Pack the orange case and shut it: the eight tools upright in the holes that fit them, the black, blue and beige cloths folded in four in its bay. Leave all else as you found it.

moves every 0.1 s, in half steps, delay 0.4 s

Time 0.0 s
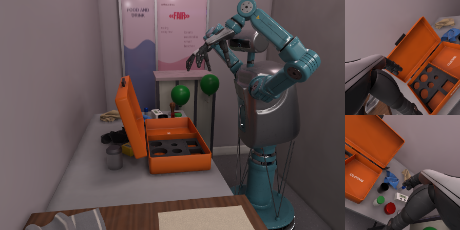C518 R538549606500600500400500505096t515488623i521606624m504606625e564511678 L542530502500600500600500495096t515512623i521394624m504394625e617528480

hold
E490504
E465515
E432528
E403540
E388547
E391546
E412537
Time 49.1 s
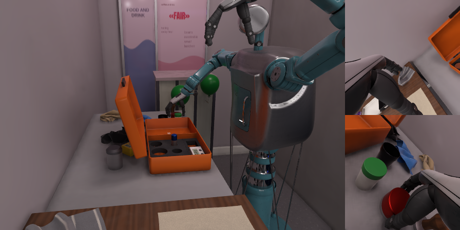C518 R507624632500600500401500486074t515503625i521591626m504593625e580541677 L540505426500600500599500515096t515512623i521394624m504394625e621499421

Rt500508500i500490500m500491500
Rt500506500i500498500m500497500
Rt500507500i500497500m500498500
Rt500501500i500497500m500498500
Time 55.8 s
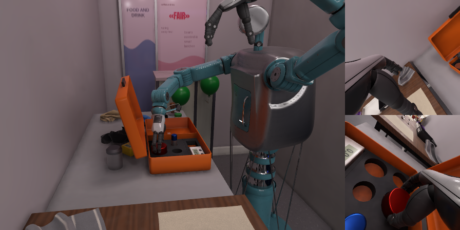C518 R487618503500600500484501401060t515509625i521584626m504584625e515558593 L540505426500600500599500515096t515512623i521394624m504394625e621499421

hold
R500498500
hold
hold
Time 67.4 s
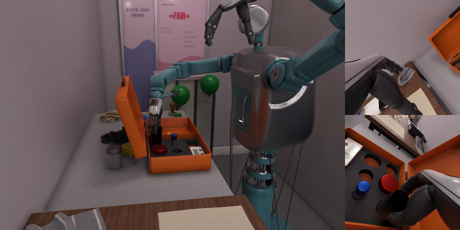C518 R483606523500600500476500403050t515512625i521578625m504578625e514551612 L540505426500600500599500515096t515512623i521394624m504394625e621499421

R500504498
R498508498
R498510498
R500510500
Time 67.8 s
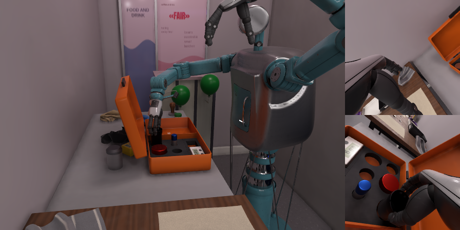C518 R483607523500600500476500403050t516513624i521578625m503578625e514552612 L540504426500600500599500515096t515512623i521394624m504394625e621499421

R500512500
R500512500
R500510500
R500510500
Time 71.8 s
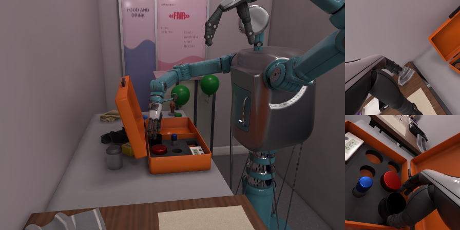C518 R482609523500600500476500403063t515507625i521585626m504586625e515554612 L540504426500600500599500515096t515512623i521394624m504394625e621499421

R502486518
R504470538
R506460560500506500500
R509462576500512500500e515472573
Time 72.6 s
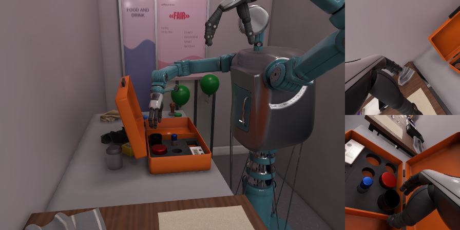C518 R483600532500600500473500404063t515508625i521585626m504586625e515550620 L540505426500600500599500515096t515512623i521394624m504394625e621499421

R510500602502536500500
R510500600502536500500
R512500600500536500500e560488567
R510498600500536500500
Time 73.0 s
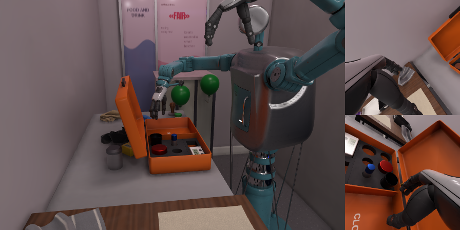C518 R485597553500600499452499412063t515508625i521585626m504586625e522546639 L540505426500600500599500515096t515512623i521394624m504394625e621499421

R510498600502534500500
R510500600502534498500
R510500602500536498500
R510500602500536500500
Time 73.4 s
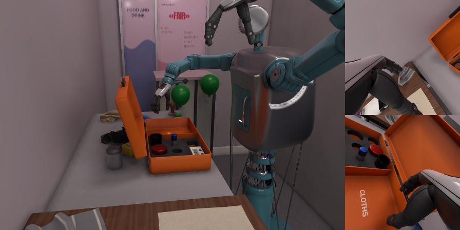C518 R488597574499600500431499428063t515508625i521585626m504586625e535545656 L540504426500600500599500515096t515512623i521394624m504394625e621499421

R512500600500536500500
R512498600502536500500
R512500600502534500500
R514502601500532500500
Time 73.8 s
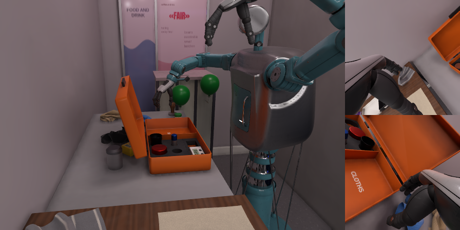C518 R490597596500600500414499449063t515508625i521585626m504586625e550543667 L540505426500600500599500515096t515512623i521394624m504394625e621499421

R516502601500526500500
R520504600500520500500
R522506598502516500500e569492511
R524508597502514500500e566498505
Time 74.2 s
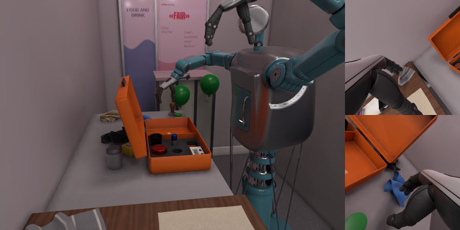C518 R492597618500600500404500472063t515508625i521585626m504586625e566541674 L540505425500600500599500515096t515512623i521394624m504394625e621499421

R522514589500514500500e555496501
R520522580500514498500
R512532561
R509540543
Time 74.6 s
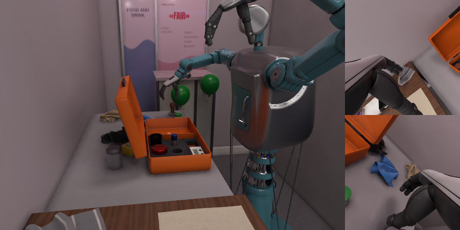C518 R497597639499600500401499487063t515508625i521585626m504586625e582538677 L540504426500600500599500515096t515512623i521394624m504394625e621499421

R506542527
R503534516
R502520508
hold
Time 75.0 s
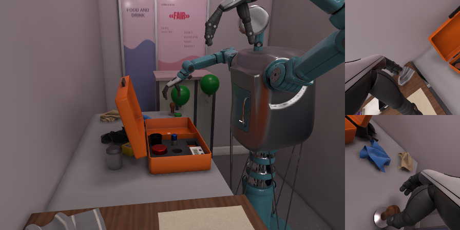C518 R500603654500600500400500494063t515508625i521585626m504586625e591537678 L540504426500600500599500515096t515512623i521394624m504394625e621499421

hold
hold
R500510498t500503500i500497500m500497500
R500520498
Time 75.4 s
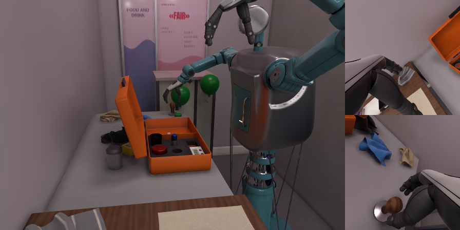C518 R501609658500600500400500494063t515508625i521585626m504586625e591537678 L540505426500600500599500515096t515512623i521394624m504394625e621499421

R498526500t500499500i500501500m500499500
R498524500t500504500i500497500m500498500
R500520500t500501500i500499500m500499500
R500516500t500503500
R500510500t500509499i500494499m500496499
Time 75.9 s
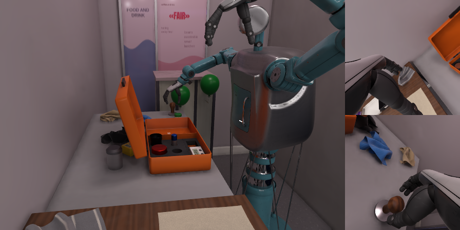C518 R501611657500600500400500494059t515509625i521583626m504584625e590537678 L540505426500600500599500515096t515512623i521394624m504394625e621499421

Rt500500499i500500499m500499500
Ri500501500m500501500
Rt500496500
Rt500503500i500497500m500497500
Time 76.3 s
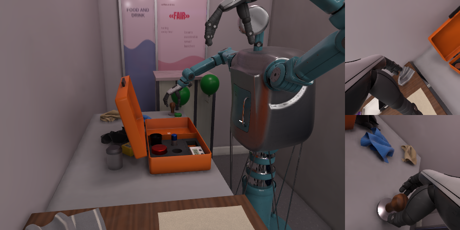C518 R501615657500600500400500494056t515511625i521582626m504582625e589538678 L540504426500600500599500515096t515512623i521394624m504394625e621499421

Rt500510500i500490500m500491500
Rt500513500i500488500m500488500
Rt500504500i500496500m500495500
Rt500505500i500497500
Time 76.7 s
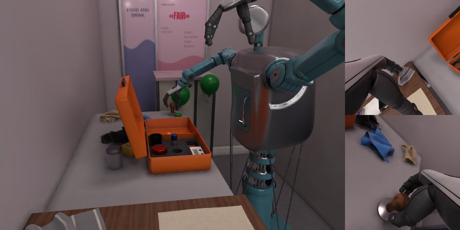C518 R501616657500600500400500494055t515512624i521582625m504582625e588538678 L540504426500600500599500515096t515512623i521394624m504394625e621499421

Rt501513497i500493498m500498499
Rt502522494i499486497m500493498
Rt502521494i499486497
Rt502520495i499485497m500492498
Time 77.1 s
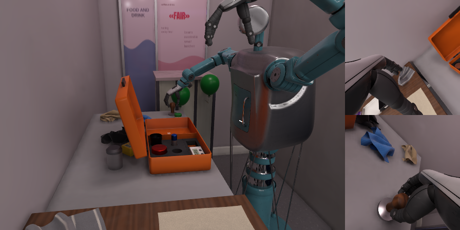C518 R501616657500600500400500494035t515522624i521572625m504572625e588538678 L540505426500600500599500515096t515512623i521394624m504394625e621499421

Rt501520495i499485496m500491498
hold
Rt501521494
hold
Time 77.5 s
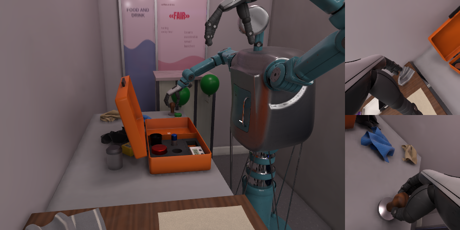C518 R501616657500600500400500494031t515525623i521570625m504572625e588538678 L540505426500600500599500515096t515512623i521394624m504394625e621499421

R500494500
R497476496
R495452493
R493428487
R492414481i500487497m501493498e512500500
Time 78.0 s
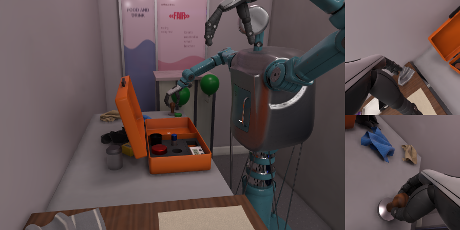C518 R501616657500600500400500494030t515524624i521569625m504571625e588538678 L540504426500600500599500515096t515512623i521394624m504394625e621499421

R489422467500498500500e500504500
R488438449500494500500e486504501
R486460429500490500500
R485474413500488500500t502520495i499488497
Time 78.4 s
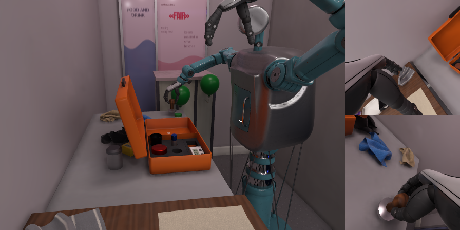C518 R500607656500600500400500494030t515524624i521569625m504571625e590537678 L540504426500600500599500515096t515512623i521394624m504394625e621499421

R485484405500486500500
R485486403500486500500t502519495m500493498
R484488401500486500500
R486488401500486500500t501518495i499489497m500494498
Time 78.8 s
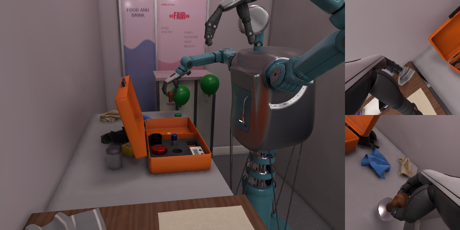C518 R497594646500600500400500490031t515525624i521569625m504571625e588538678 L540504426500600500599500515096t515512623i521394624m504394625e621499421

R486488401498486502500
R489488402498486502500
R492492400500484500500
R494494399500482500500e419504463
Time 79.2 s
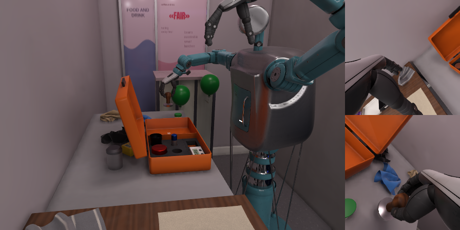C518 R494591625500600501402500480031t515524624i521569625m504571625e574539676 L540504426500600500599500515096t515512623i521394624m504394625e621499421

R496496401500482500500e422500458
R496494401500482500500e423502452
R498496400498482500500e426506446
R498498400498482500500e429506441
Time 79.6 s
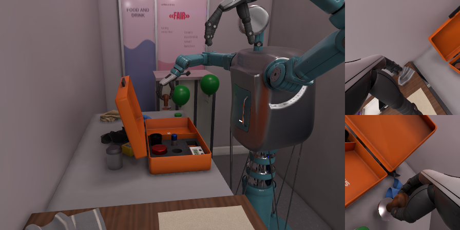C518 R492590604500600500405500470031t515524624i521570625m504571625e558542671 L540504426500600500599500515096t515512623i521394624m504394625e621499421

R496498401500482500500e433504438
R498496400500482500500e435502431
R498496400498482500500e440502424
R498496400498482500500e445502421
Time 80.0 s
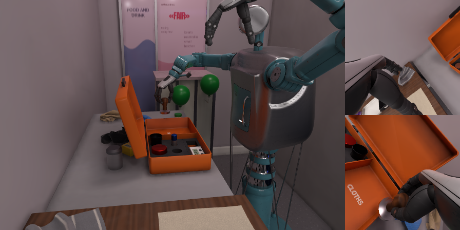C518 R491589583500600500410500457031t515525624i521570625m504571625e541542661 L540504426500600500599500515096t515512623i521394624m504394625e621499421

R498496400500482502500e451500420
R498496400500482502500e457500417
R498496400498482500500e465500417
R498496400498482500500e471500416
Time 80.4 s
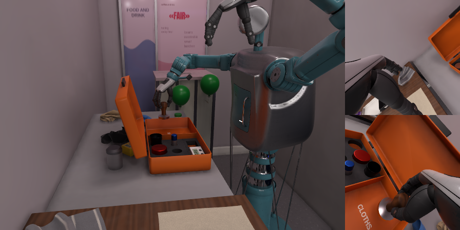C518 R490589561500600500416500446031t515525624i521570625m504571625e527543646 L540505426501600500599500515096t515512623i521394624m504394625e621499421

R496496401498482502500e474500413
R496496401500482502500e480500412
R496496401500482500500e486500411
R498496400498482500500e493498412
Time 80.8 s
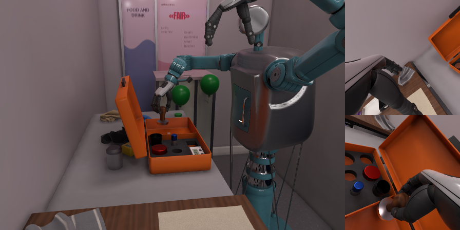C518 R490589540500600500424500435031t515525624i521570625m504571625e517543628 L540504425500600500599500515096t515512623i521394624m504394625e621499421

R499498402498482500500
R499498402498482502500
R499506402498484502500
R500516406498484500500
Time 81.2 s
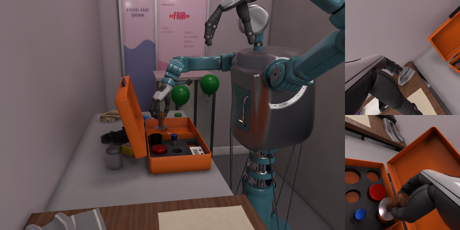C518 R489588518500600501434501425031t515525624i521570625m504571625e513543609 L540504425500600500599500515096t515512623i521394624m504394625e621499421

R500528420498486500500
R500540439500490502500
R498550462
R498552482
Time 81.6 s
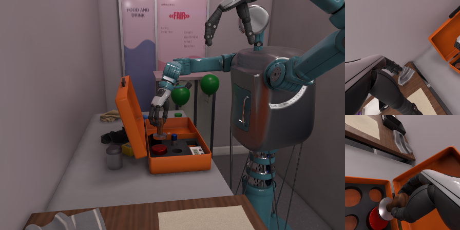C518 R489589497500600500444500417031t515525624i521570625m504571625e514544589 L540505426501600500599500515096t515512623i521394624m504394625e621499421

R499546494498500500500e505520493
R500536498
R498518500
hold
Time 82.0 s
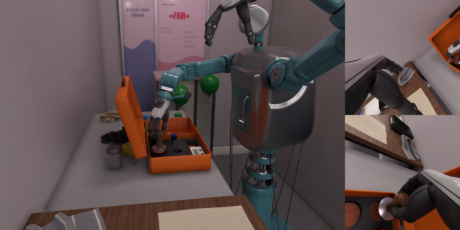C518 R489597483500600501450501413031t515525624i521570625m504571625e518549575 L540505425500600500599500515096t515512623i521394624m504394625e621499421

hold
hold
hold
R502502502
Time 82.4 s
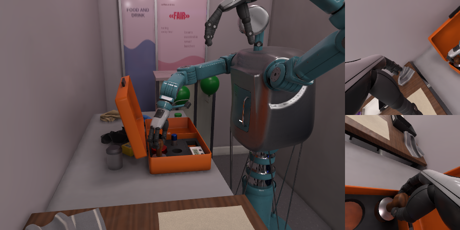C518 R489605482500600500450500413031t515525624i521570625m504571625e519552573 L540505425500600500599500515096t515512623i521394624m504394625e621499421

R504506501
R502510502
R502510500
R500508500
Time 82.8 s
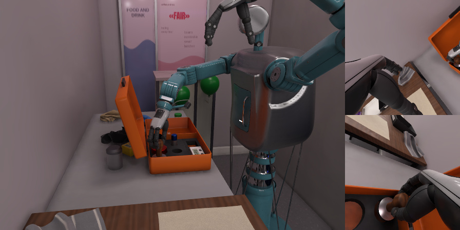C518 R489605482500600500450500413031t515525624i521570625m504571625e519552574 L540505425500600500599500515096t515512623i521394624m504394625e621499421

R500508500
R500508500
R502510500
R500510500
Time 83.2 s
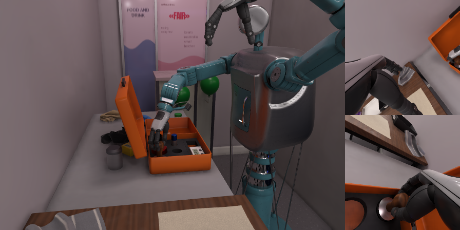C518 R489608482500600500450500413031t515525624i521570625m504571625e519554574 L540505425500600500599500515096t515512623i521394624m504394625e621499421

R500510500
R500508500
R500508500
R500508500
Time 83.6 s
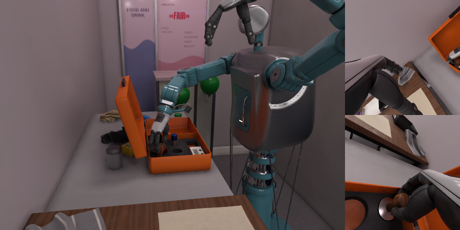C518 R489610482500600500450500413031t515525624i521570625m504571625e520555574 L540505425500600500599500515096t515512623i521394624m504394625e621499421

R500508500
R500506502t500518495i500488497m501493497
R500498500
hold
